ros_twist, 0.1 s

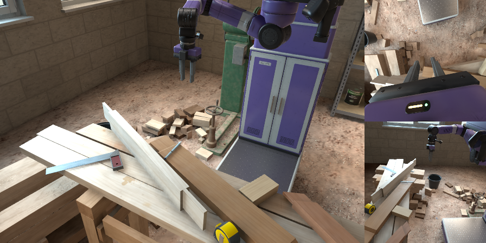R 627 -282 278, -1 0 -100, 0 100 0, 36. Camera 1633 261 781, -73 -41 -54, -50 87 1

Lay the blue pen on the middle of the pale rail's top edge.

twist: {linear: {x: 0.228, y: 0.059, z: -0.061}, angular: {x: 0.00, y: 0.00, z: 0.00}}
gripper: {position: 0.036}
